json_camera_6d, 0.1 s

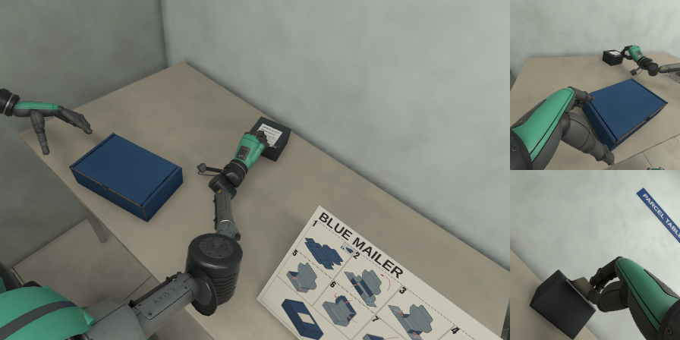R 18 -90 969, 51 -20 84, 19 -92 -34, 0, tips 15 42 123, 23 54 125, 6 52 125, -10 43 56, -22 42 51. L -513 -83 827, 42 84 34, -66 54 -52, 96, tips 15 12 123, 21 -105 124, 4 -106 125, -13 -106 122, -28 -103 103. Base. Camera 775, 13 -63 -76
{"right": {"position": [0.018, -0.090, 0.969], "rotation": [-0.838, -0.337, 0.430, 0.195, -0.919, -0.342], "gripper": 0.000, "thumb": [0.015, 0.042, 0.123], "index": [0.023, 0.054, 0.125], "middle": [0.006, 0.052, 0.125], "ring": [-0.010, 0.043, 0.056], "little": [-0.022, 0.042, 0.051]}, "left": {"position": [-0.513, -0.083, 0.827], "rotation": [0.620, 0.007, -0.785, -0.663, 0.539, -0.519], "gripper": 0.096, "thumb": [0.015, 0.012, 0.123], "index": [0.021, -0.105, 0.124], "middle": [0.004, -0.106, 0.125], "ring": [-0.013, -0.106, 0.122], "little": [-0.028, -0.103, 0.103]}, "base": [0.000, 0.000, 0.000]}

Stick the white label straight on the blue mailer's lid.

{"right": {"position": [0.017, -0.095, 0.953], "rotation": [-0.837, -0.336, 0.432, 0.193, -0.920, -0.342], "gripper": 0.000, "thumb": [0.015, 0.047, 0.121], "index": [0.022, 0.050, 0.123], "middle": [0.006, 0.047, 0.122], "ring": [-0.010, 0.043, 0.056], "little": [-0.022, 0.042, 0.052]}, "left": {"position": [-0.513, -0.083, 0.827], "rotation": [0.620, 0.007, -0.785, -0.663, 0.539, -0.519], "gripper": 0.096, "thumb": [0.015, 0.013, 0.123], "index": [0.021, -0.105, 0.124], "middle": [0.004, -0.107, 0.125], "ring": [-0.013, -0.107, 0.122], "little": [-0.028, -0.105, 0.103]}, "base": [0.000, 0.000, 0.000]}
